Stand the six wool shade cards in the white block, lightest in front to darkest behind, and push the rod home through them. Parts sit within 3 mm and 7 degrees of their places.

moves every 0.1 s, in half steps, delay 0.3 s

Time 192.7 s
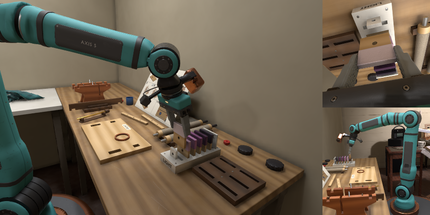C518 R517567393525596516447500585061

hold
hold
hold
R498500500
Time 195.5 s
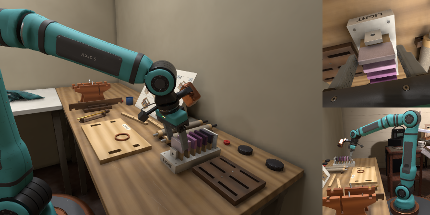C518 R515572393525595516446500584070

R413490603502492502500
R401500622502490502500
R396504630502490502500
R396506632502490504500
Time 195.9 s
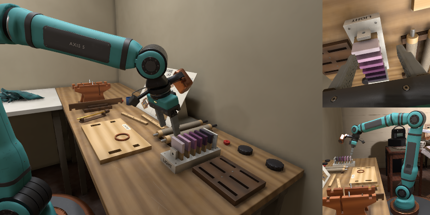C518 R506564400524596517445500583070

R394508633502490504500
R394506633502490504500
R394508635504490504500
R394506635504490502467
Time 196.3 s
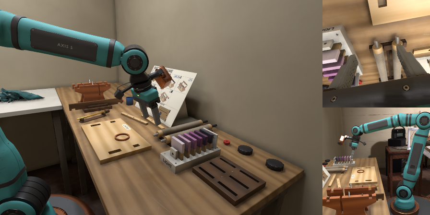C518 R489565421522596518440499580070

R394508635504490504500
R394506635504488504500
R394506633504490504500
R394506635504490504500
